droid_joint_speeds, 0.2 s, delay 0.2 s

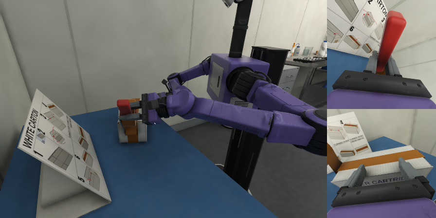R joints 65 12 90 113 -151 -116 -55, 502 80 126, 96 10 -25, 11 -99 0, 94. L joints 106 106 73 133 -138 -28 -71, 530 378 223, 96 -14 -23, 8 -66 74, 26. Torso joints 649. Base. Camera 389 882 473, 1 -91 -42, -100 -2 1

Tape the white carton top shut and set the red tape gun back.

[0.00, -0.01, 0.00, -0.01, 0.00, 0.00, 0.00, 0.00, 0.06, -0.25, 0.13, 0.11, 0.14, -0.57, 0.01, 1.00, 0.000, 0.000, 0.000, 0.00]
